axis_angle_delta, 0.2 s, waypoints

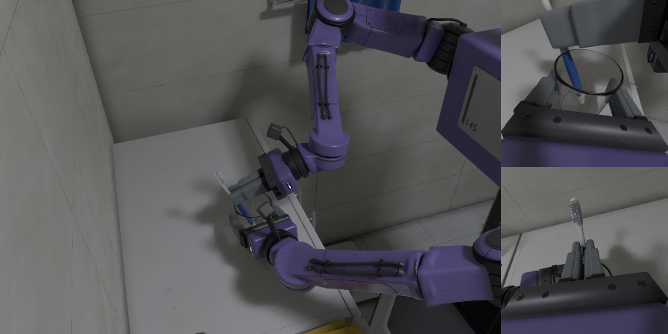R 642 -94 124, 92 -6 -39, -7 -100 -1, 9. L 609 -95 52, 12 -96 -25, -99 -13 0, 79. Camera 777 572 746, -19 -75 -63, -96 28 -5

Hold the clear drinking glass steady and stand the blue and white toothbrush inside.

right position: -0.1 -0.1 -0.2; rotation: -0.65 0.76 -0.01 0.5; gripper: 4.0
left position: 0.0 0.0 0.0; rotation: 0.18 -0.98 0.02 0.3; gripper: 7.5
